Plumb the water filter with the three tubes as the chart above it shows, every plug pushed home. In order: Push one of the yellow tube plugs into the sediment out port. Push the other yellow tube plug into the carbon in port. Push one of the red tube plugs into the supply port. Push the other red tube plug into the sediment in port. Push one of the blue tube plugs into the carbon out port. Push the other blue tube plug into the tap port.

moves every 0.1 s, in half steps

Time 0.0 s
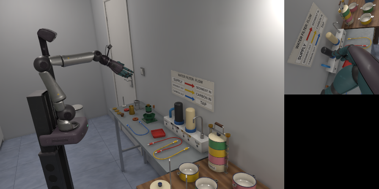C519 R466580640558541570557541429096t515488623i521606624m504606625r487607622l472604602e345549574

R498500498
B504499504
B513497514
B527494528
B540492542
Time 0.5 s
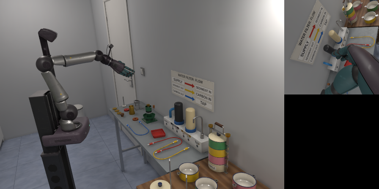C519 R469580645554541574561541432096t515488623i521606624m504606625r487607622l472604602e351549573

B551490553
B558490560
B562489565
B563489566
B561489565
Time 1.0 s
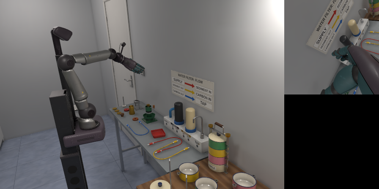C519 R485580668536541584575541448096t515488623i521606624m504606625r487607622l472604602e383549571

R500498498 B556490559
B547492550
B536493538
B523495525
B510498512
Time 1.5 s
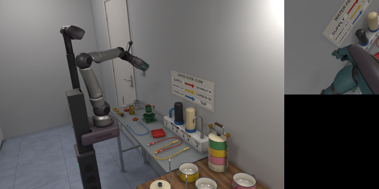C519 R491580685523541588581541459096t515488623i521606624m504606625r487607622l472604602e408549574

hold
hold
hold
hold
hold
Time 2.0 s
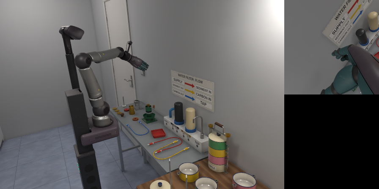C519 R490580685523541588582541459096t515488623i521606624m504606625r487607622l472604602e408549574

hold
hold
hold
R500492498e500494500
R500480498e500480500
R500462498e500464500
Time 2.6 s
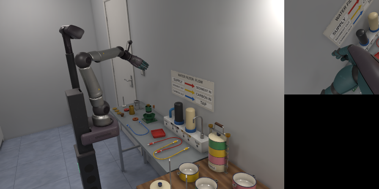C519 R490578685523541588582541460096t515488623i521606624m504606625r487607622l472604602e408548574

R501448496e500452500
R501434496e500448500
R501436496e500448500
R500440498e500448500
R500448498e500448500
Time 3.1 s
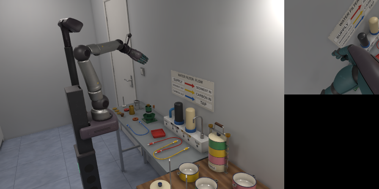C519 R491565685523541588582541460096t515488623i521606624m504606625r487607622l472604602e408538574

R500448498e500448500
R498450498e500448500
R499450496e500448500
R499448496e500448500
R501448496e500448500
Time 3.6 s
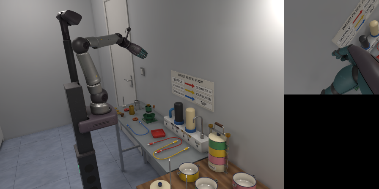C519 R490556685523541588582541459096t515488623i521606624m504606625r487607622l472604602e408527574

R500452498e500448500
R500464498e500450500
R500480498
hold
hold
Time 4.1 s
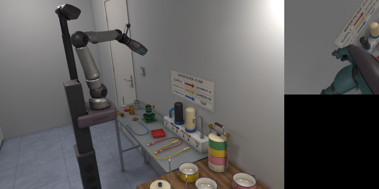C519 R490549685523541588582541460096t515488623i521606624m504606625r487607622l472604602e408518574

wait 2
Rm500499500
Ri498500500m500485500r500492501l500499501
Ri496500500m500453485r500462496l502480507
Ri495500500m501445465r502437471l505448498
Rm502458453r502447450l507438471
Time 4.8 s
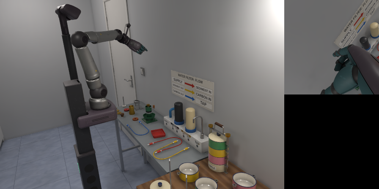C519 R490549685523541588582541460076t515488623i517605624m505553601r488553606l475565607e408518574

Ri498500500m502482464r502474451l505459452
Rr501495473l502486462
Rl500500482
hold
R504506491499502504500t500511501i500489501r500501498
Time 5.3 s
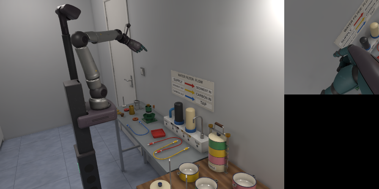C519 R490549685523541588582541460071t515488623i515605624m506543575r490540567l478538560e408518574

R512522480496506509500
R524546462492512519500t500513500i500487500
R535568446488518528500t500510496i499487489
R544586431487524536500t500512490i500486484
R550598420484528540500t501513484i501489485
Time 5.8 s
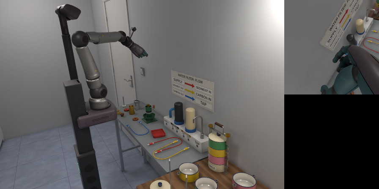C519 R496562675525551583568552448037t515510618i515580612m506543575r490541566l478538560e409518576

R553608414483528544500t501510486i502490492
R553612412482526543500t501511491i501490497
R551616414483522544500t500510497i501489499
R547618413484518542500t501511499i501495500
R545620413486512540500t500505500i500499500
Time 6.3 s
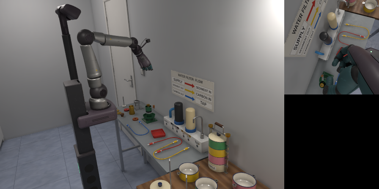C519 R507587657519567572540562432014t517526606i517567608m506543575r490541566l478538560e415516584

R543622415487506536500t500502498i501494497m500500498r500500499l501501498
R545622415490498531500t500498500i500498500m500501500r500499500l501501499
R544624417493492525500t500501501
R546624417495488517500t500502500i500498500m500500501
R548624418496484511500t501513495i502488494m500500498r500501498l500500498
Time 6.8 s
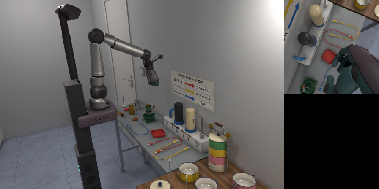C519 R516614639502574568529564429010t517528606i518563607m506544574r490540566l479539559e428517596

R550624418497480504500t501503499i501497499m500500499r500501500l500499500
R550624418498474498500t500499501i499504502m500500501r500500501l500500501
R550624418498472491500
R550622418497472485500m500500501l500500501
R548622418494472480500
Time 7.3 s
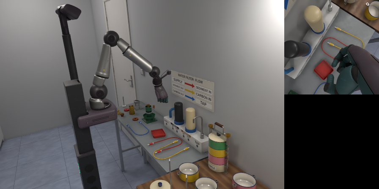C519 R527640622492575566544562435009t517530606i518565608m506543574r490540566l479539560e450522601

R548620418490474476500
R546620417487474473500
R548620418485478471500
R546620417482482468500
R546618419480488468500
